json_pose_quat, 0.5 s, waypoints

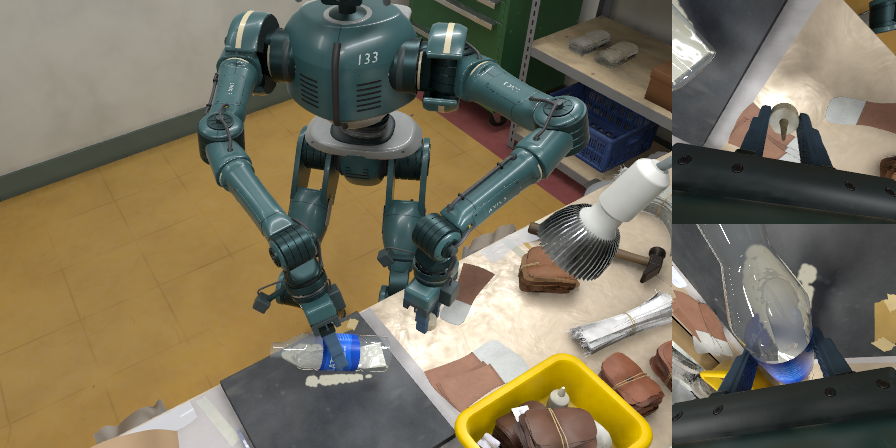R 626 105 854, 25 36 -90, -79 -47 -40, 59. L 512 251 839, 1 -1 -100, -93 38 -1, 31. Camera 1217 295 1733, -70 -21 -68, -24 97 -5
{"right": {"position": [0.626, 0.105, 0.854], "rotation": [0.222, -0.856, 0.466, -0.026], "gripper": 0.059}, "left": {"position": [0.512, 0.251, 0.839], "rotation": [0.000, 0.557, -0.830, 0.005], "gripper": 0.031}}

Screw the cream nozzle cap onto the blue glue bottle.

{"right": {"position": [0.624, 0.106, 0.894], "rotation": [0.218, -0.925, 0.243, -0.197], "gripper": 0.049}, "left": {"position": [0.524, 0.236, 0.932], "rotation": [0.002, 0.640, -0.768, 0.004], "gripper": 0.000}}
